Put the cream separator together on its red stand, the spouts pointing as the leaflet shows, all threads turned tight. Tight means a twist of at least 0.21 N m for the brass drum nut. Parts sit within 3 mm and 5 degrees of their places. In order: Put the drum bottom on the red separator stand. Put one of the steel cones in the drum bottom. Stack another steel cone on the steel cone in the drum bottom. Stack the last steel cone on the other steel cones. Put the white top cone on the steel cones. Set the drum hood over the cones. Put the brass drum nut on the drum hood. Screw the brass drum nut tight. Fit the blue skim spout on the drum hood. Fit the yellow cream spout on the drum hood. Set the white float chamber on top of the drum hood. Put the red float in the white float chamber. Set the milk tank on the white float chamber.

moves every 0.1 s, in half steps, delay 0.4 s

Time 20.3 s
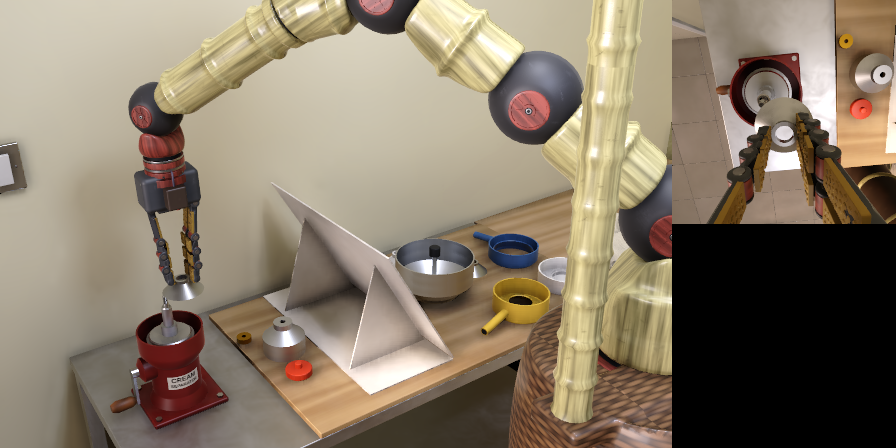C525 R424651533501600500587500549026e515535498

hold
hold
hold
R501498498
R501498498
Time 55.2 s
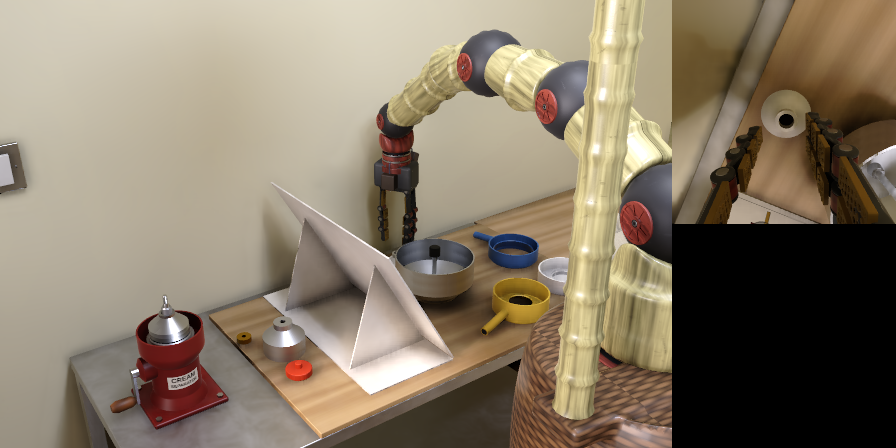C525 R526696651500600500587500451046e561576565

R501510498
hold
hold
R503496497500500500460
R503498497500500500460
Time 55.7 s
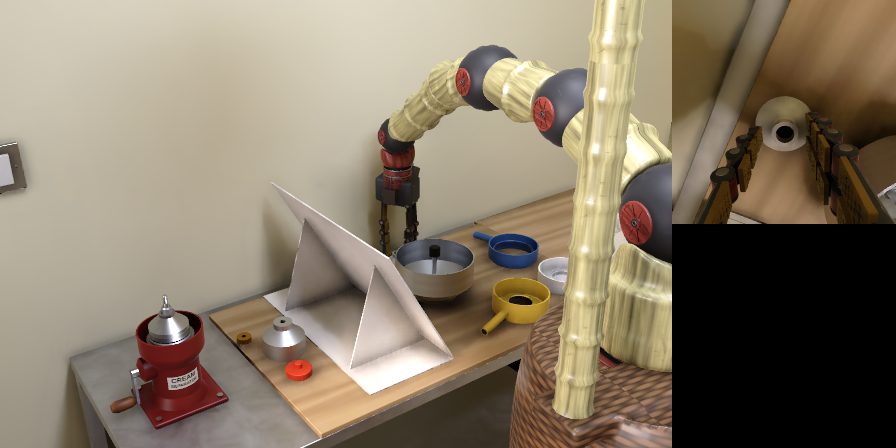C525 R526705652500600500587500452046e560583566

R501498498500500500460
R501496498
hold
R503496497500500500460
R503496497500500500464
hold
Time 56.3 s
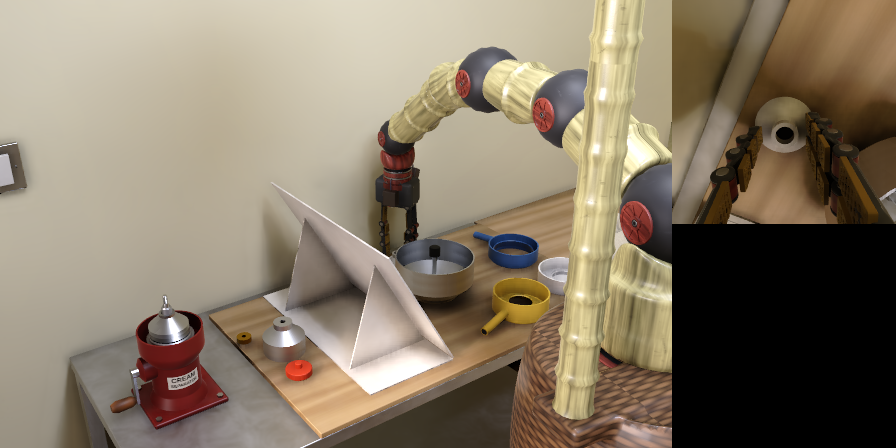C525 R526706652500600500587500452045e560583566

hold
hold
hold
hold
hold
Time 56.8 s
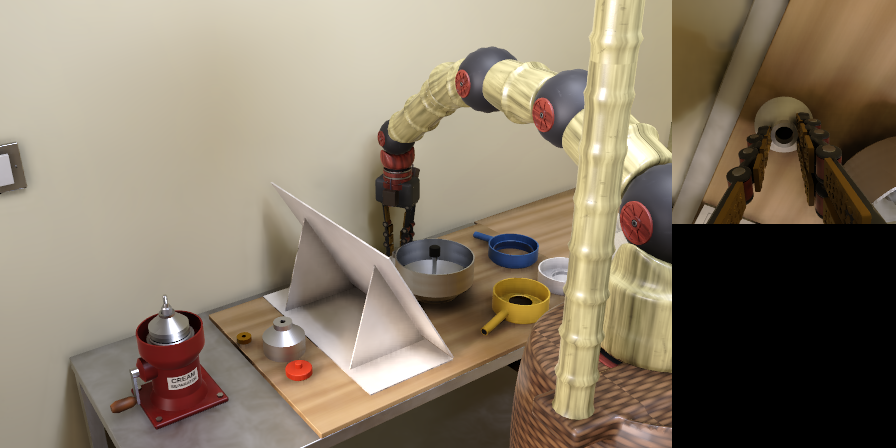C525 R526706652500600500587500452026e560583566

hold
R501496496
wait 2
R501496498
hold
R501492496
R500466494
R495434490502498501500
R480406474
R465400451500496500500
R451398436498496499500
R444398426498496499500
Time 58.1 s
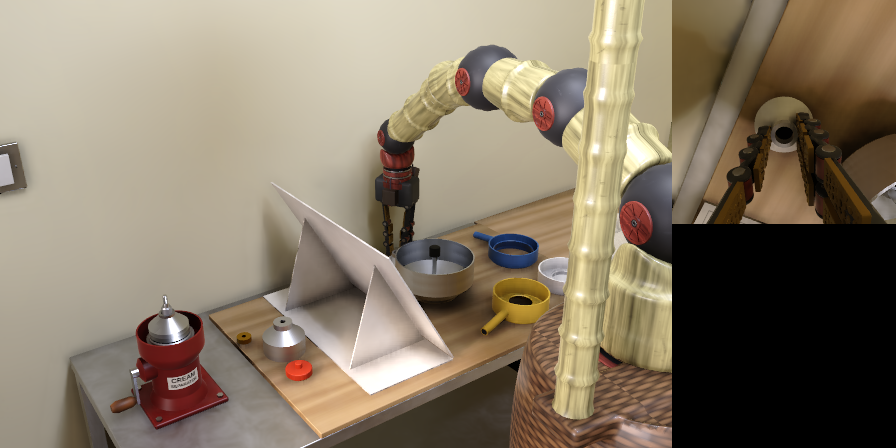C525 R526704651500600500587500452026e560581566

R441400421498494499500
R443398422496494499500
R446396425496494501500
R448394426497494501500
R448394426498494499500
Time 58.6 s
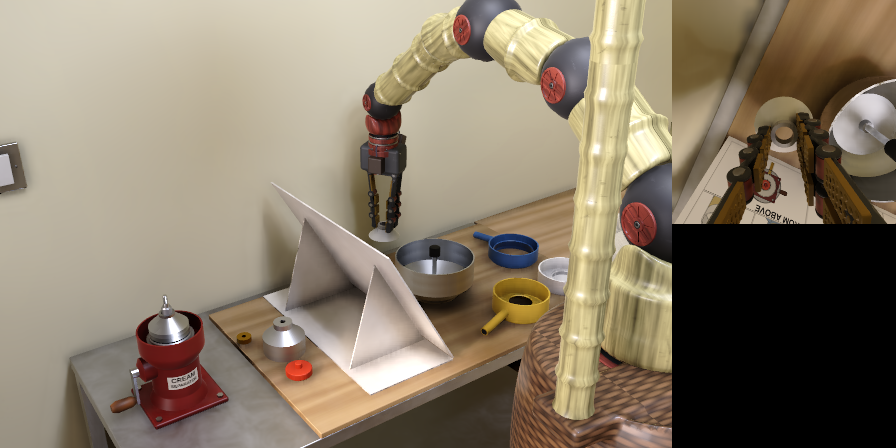C525 R516679639500600502589501454026e557557555

R446394425498494499500
R442398424498492499500
R437404422498492499500
R428420417498492499500
R419444411497492501500
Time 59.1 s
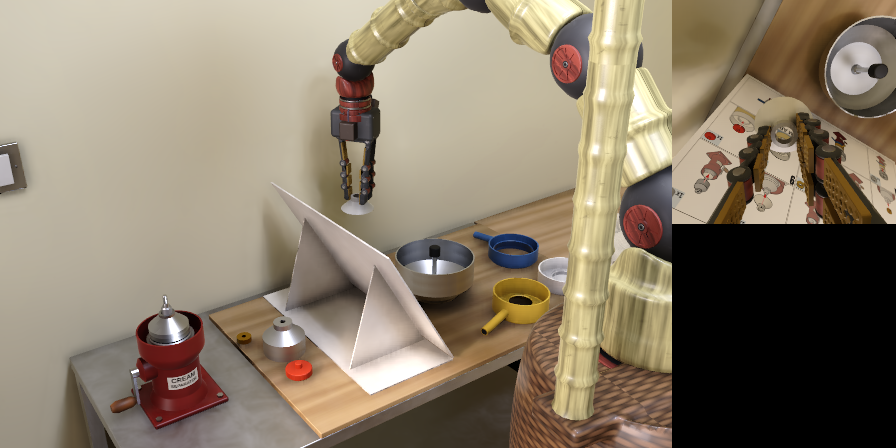C525 R501653619500600501591501459026e553536539

R411474406497492501500
R407500405498492499500
R407520405500492500500
R408530407499492502500
R410534408499492502500
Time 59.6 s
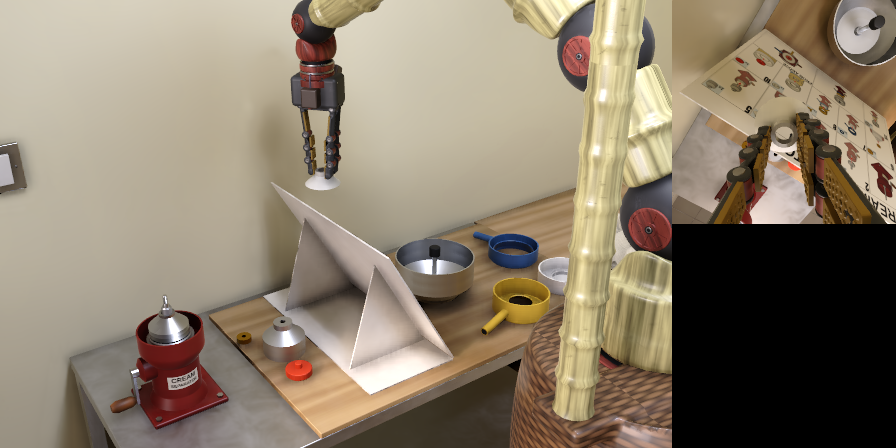C525 R483631598500600501594500466026e548524523

R410534408499494502500
R409534405499494502500
R408530407499494502500
R408532407499494502500
R409532410499494502500
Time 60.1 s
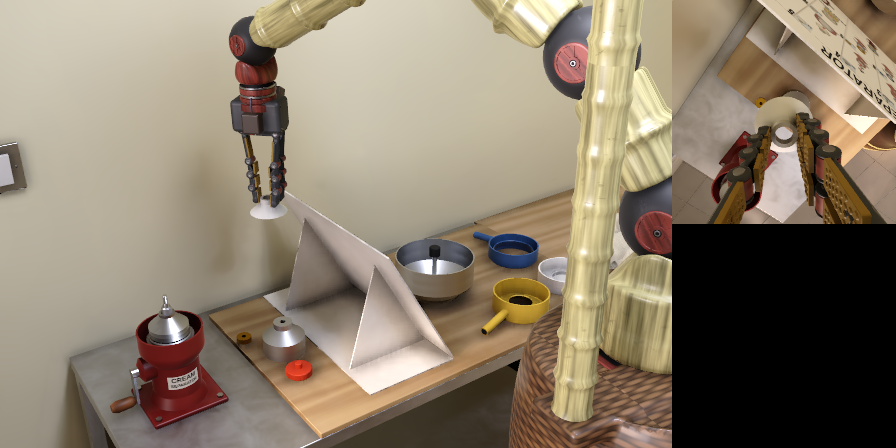C525 R458637574501600501596500473026e536527514

R414530414499494502500
R422526421
R438520435499498502500
R456514452499498502500
R477506475
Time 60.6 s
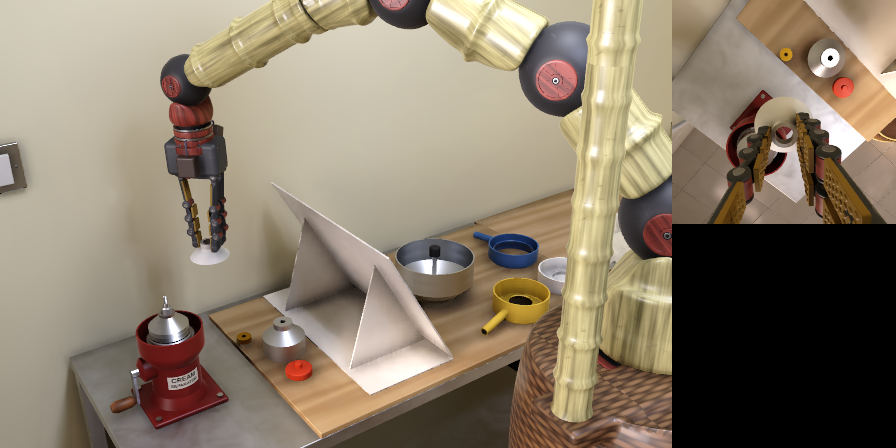C525 R433646549501600501598499478026e520536505

hold
hold
R504494501499500502500
R503500499
R503516499
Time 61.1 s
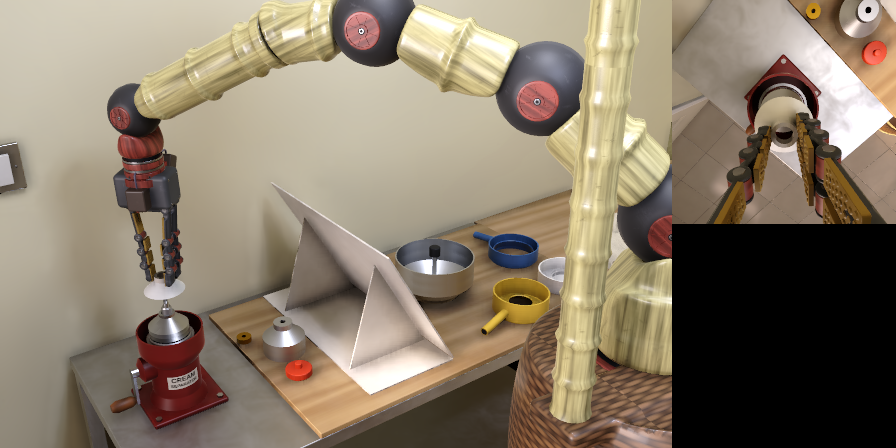C525 R417652534501600500598499480026e511545499

R503534499
R503540499
R504536499
R504528499
R504522499
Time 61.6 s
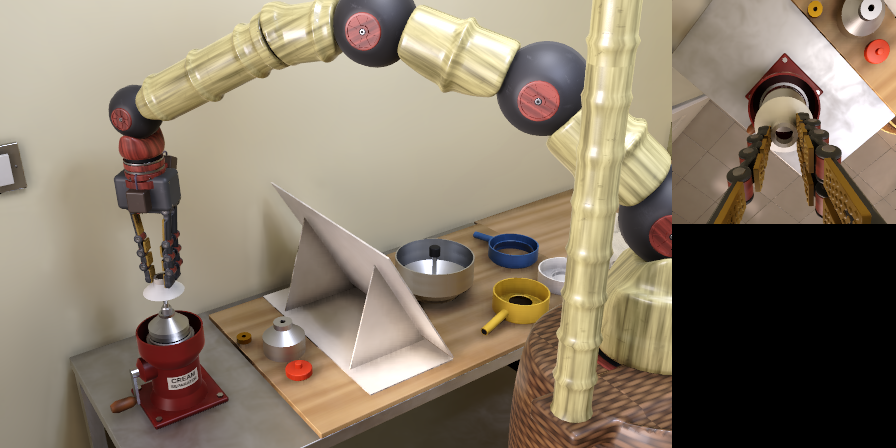C525 R417653534500600500598500480026e510546499

R503514499
R503512499
R503512499
R505514498
Re483514507
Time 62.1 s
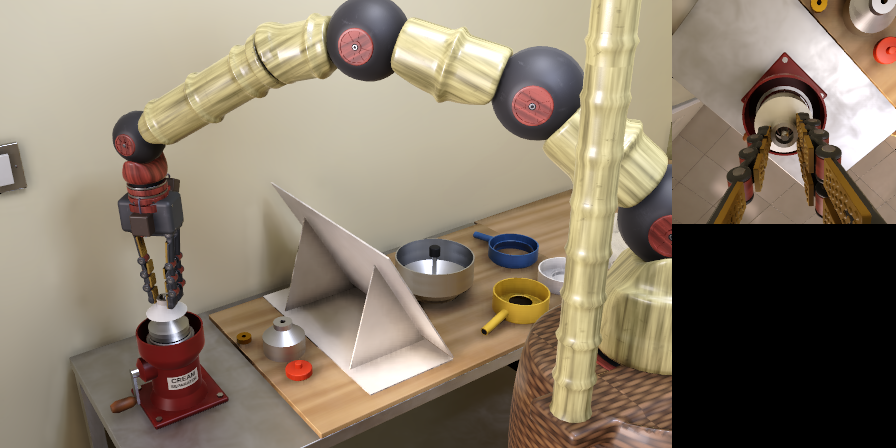C525 R417663534500600500598500480026e508551500

R504500499
hold
hold
R503498499500500500516
hold
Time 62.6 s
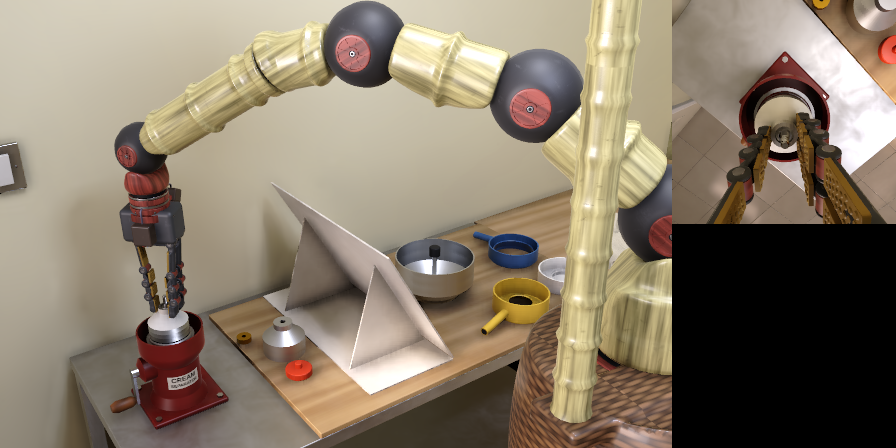C525 R417667534500600500598500480026e507552500

hold
hold
hold
hold
hold
hold
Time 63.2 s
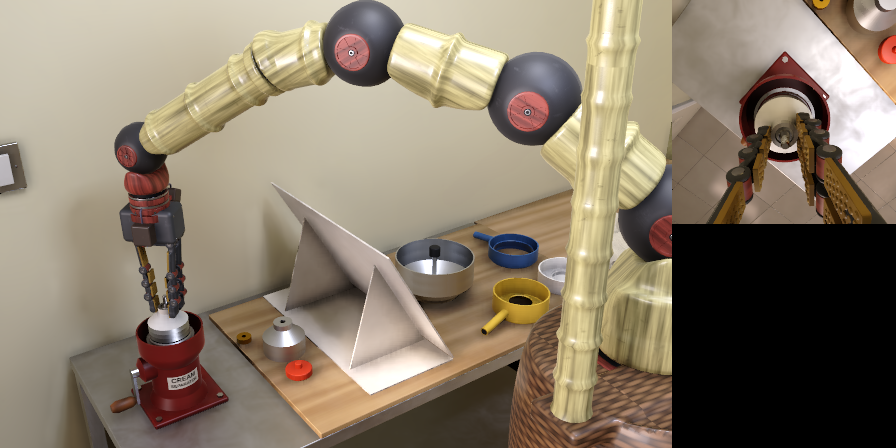C525 R417667534500600500598500480029e507552500

hold
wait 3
R504496499
R506496500
hold
hold
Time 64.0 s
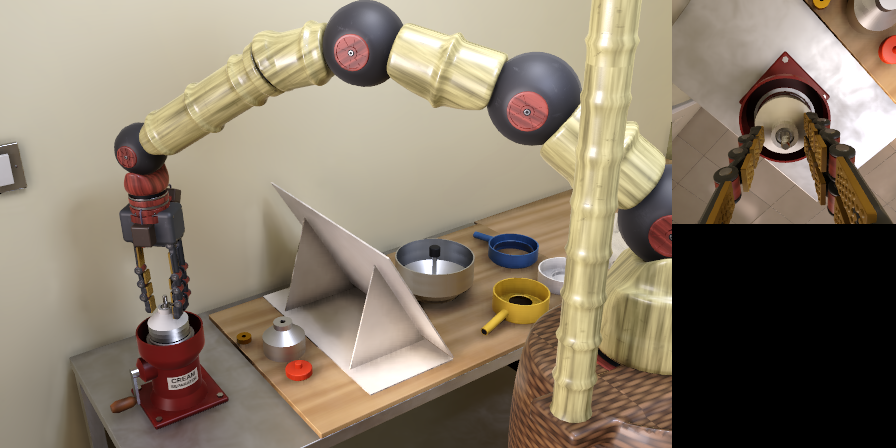C525 R417667534500600500598500480042e507552500

R503494499
R503488499
R503460499
R504432499500500500514
R514430507503496499500
R532456518507490498500
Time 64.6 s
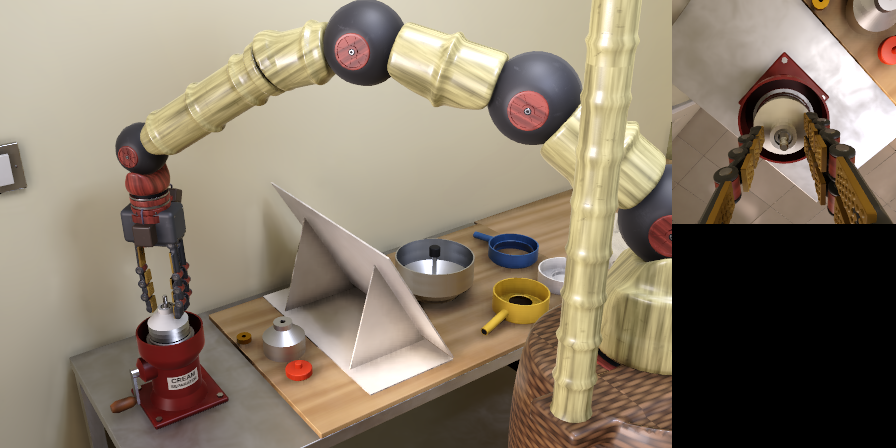C525 R418667535500600500598500480042e507552500

R560496534513482498500
R585530548522476497500
R601556549529466498500
R605564546534460500500
R609568546535458502500
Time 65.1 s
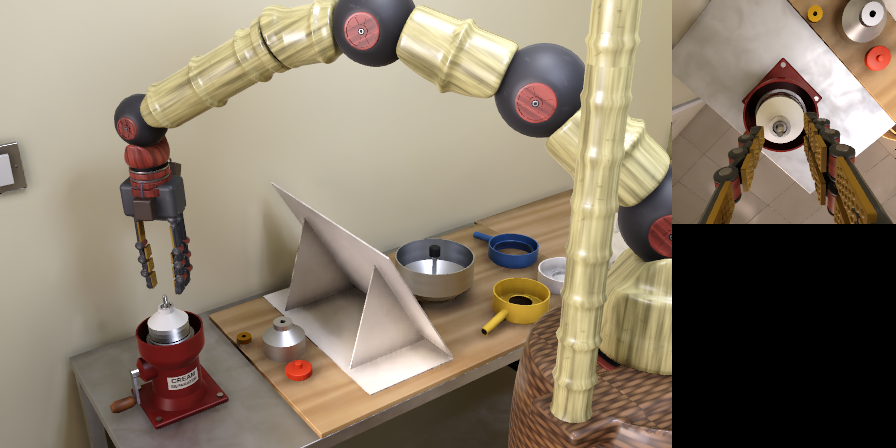C525 R420656536500600502599500484042e511544499

R606568547535458504500
R595562543530464506500e524500509
R583554536525470507500
R568544529517478506500
R558538521511486504500
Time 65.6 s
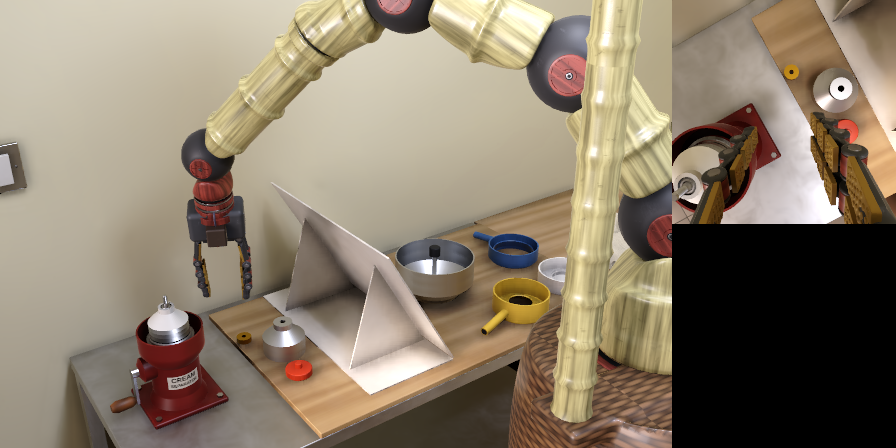C525 R445670549496596527599500514056e522534499

R538522514508492503500
hold
hold
hold
hold
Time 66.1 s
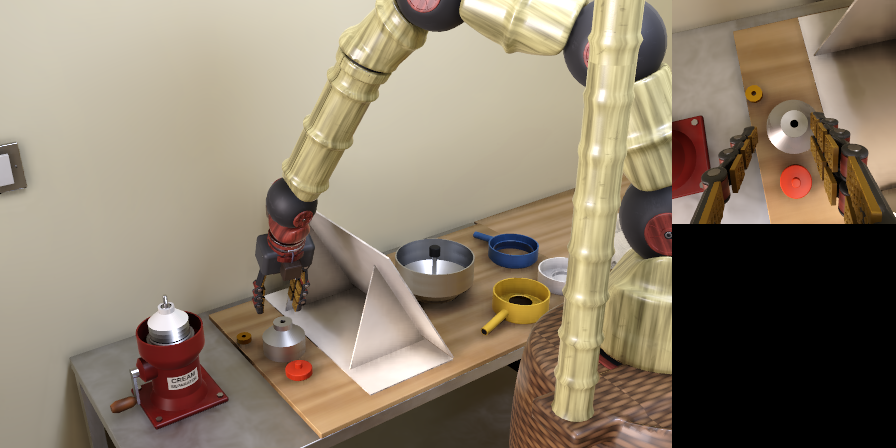C525 R465684559482589542593501538056e531536501

hold
hold
R504496499
R504498501
hold
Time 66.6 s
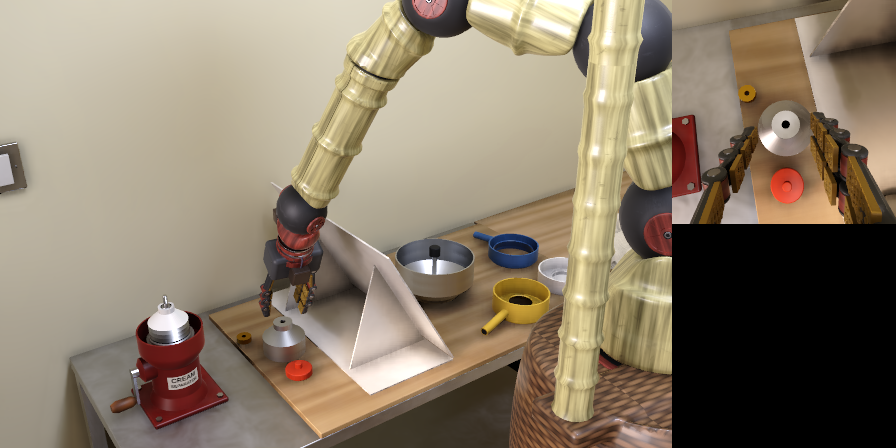C525 R466685560481588543592500539056e532537501

hold
hold
R503512503
R502530507
R500540511
R496534511
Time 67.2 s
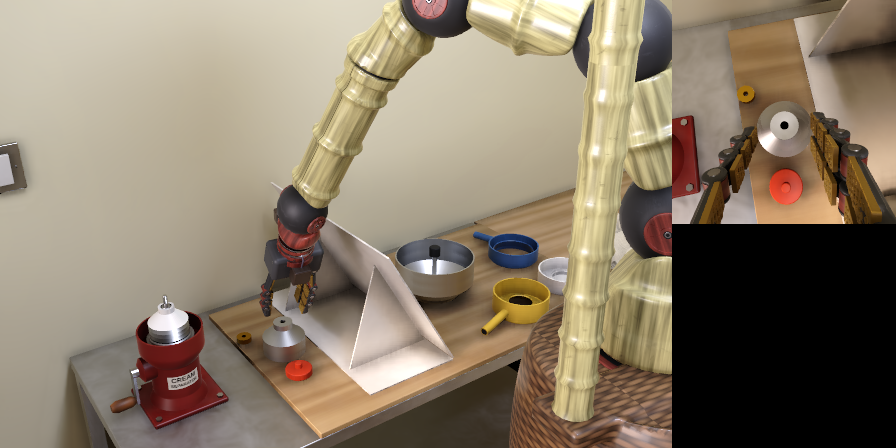C525 R466685560482588543592500539056e532538501

R499524508
R501514503
R501504503
R502504501
hold
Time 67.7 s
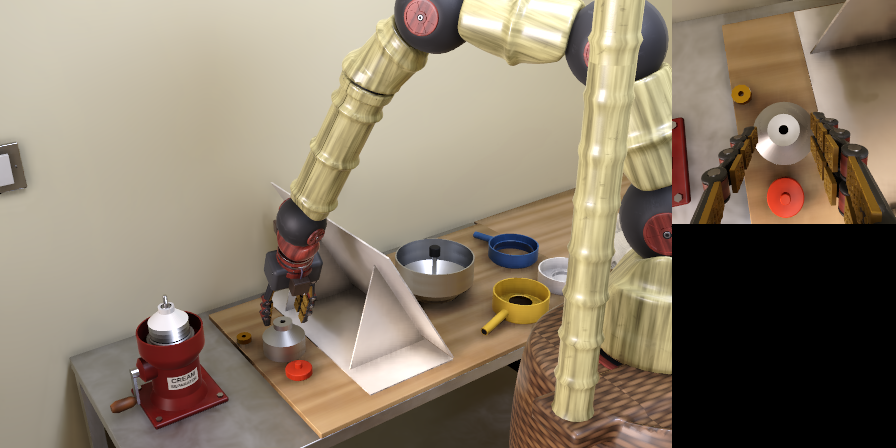C525 R466693562482588543592500539056e530544504

R503500499
hold
R503496499502500501460
R503496499502500501460
R503496499500500500460
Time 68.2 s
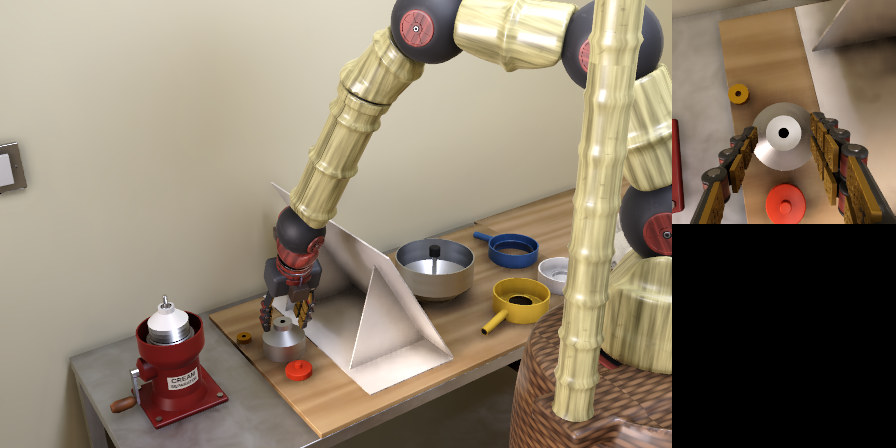C525 R465696563482588543592500539056e529547505

hold
hold
R505496498500500500460
R505496498500500500460
R503496499500500500460
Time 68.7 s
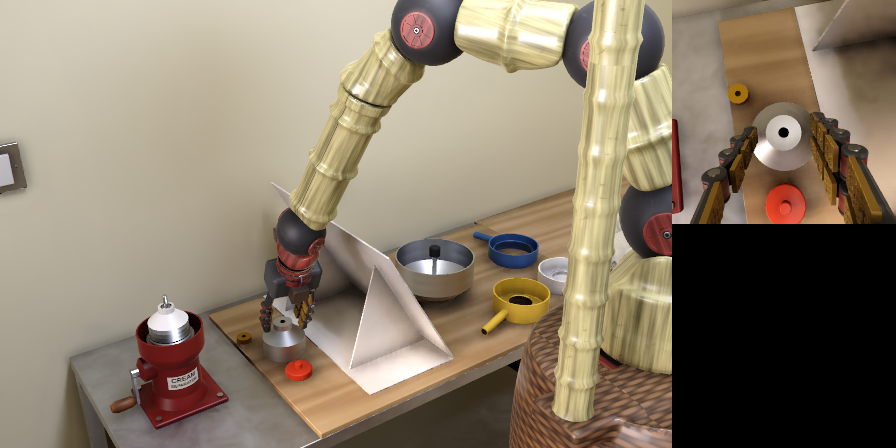C525 R465696563482588543592500539056e529547505

hold
hold
hold
hold
hold
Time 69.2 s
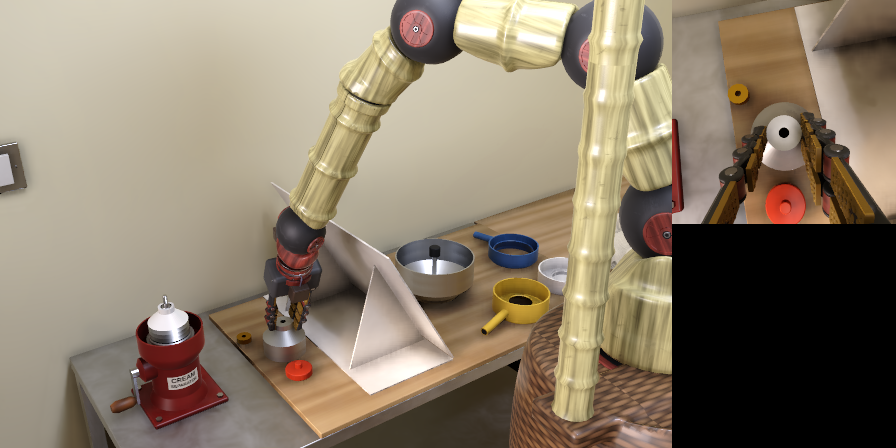C525 R465696563482588543592500539036e529547505

hold
R503498497
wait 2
R500470494500498500500
R492440487500496500500
R472412471501492503500
R457402455500488500500
R444394444500484500500
R439392440500482500500
R440390438500482500500
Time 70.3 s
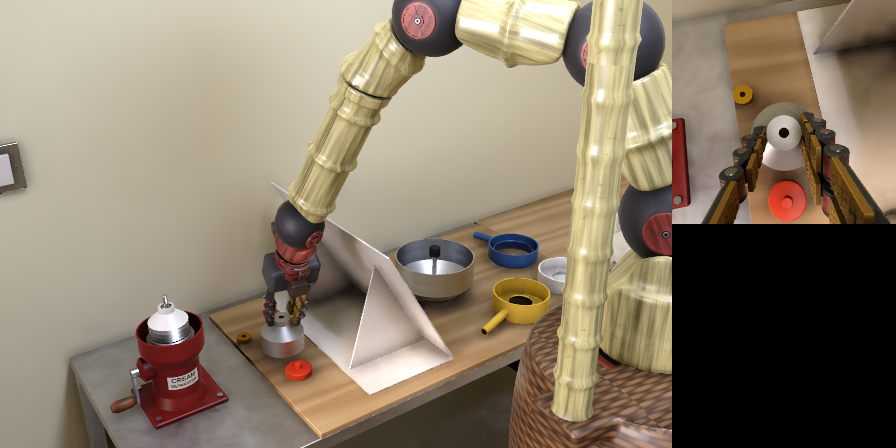C525 R464691562481588543591500540035e530542503

R441388440500480500500
R444394444500482500500
R449404447499484502500
R458422457499488502500
R467438467500492500500
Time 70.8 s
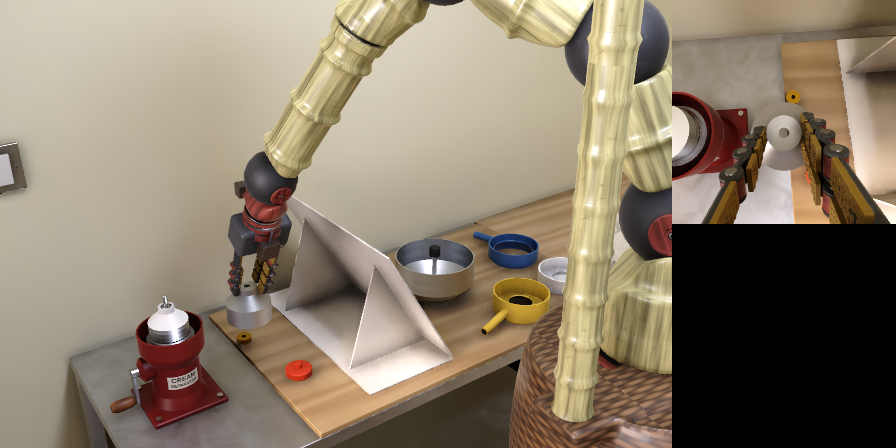C525 R450665548475588540585500552035e532524493

R483464481
hold
hold
R504494501499500502500
hold
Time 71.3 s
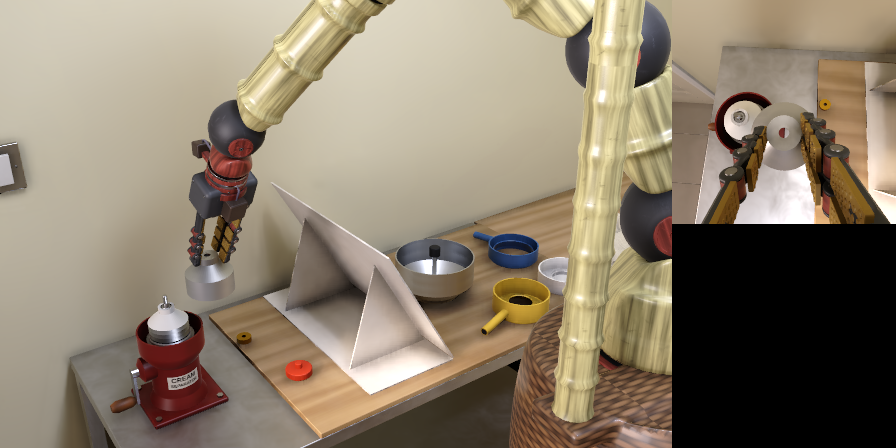C525 R438643536471588537578500562035e536515485

hold
R485496495
R462498493
R442500490
R433504491
